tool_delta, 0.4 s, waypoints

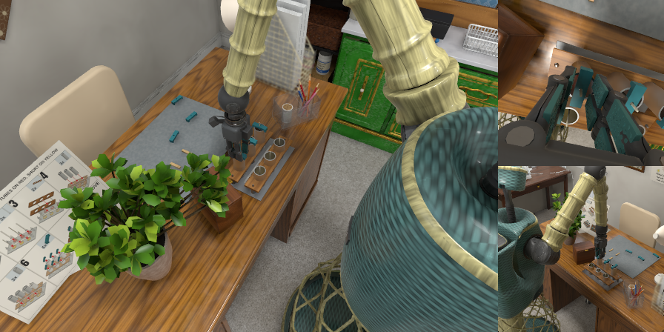R -56 806 659, 0 100 1, 50 -1 86, 26. Base. Camera 942, -2 80 59, 100 3 0

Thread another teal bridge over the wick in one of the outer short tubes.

R512505472500500495500 B500500500
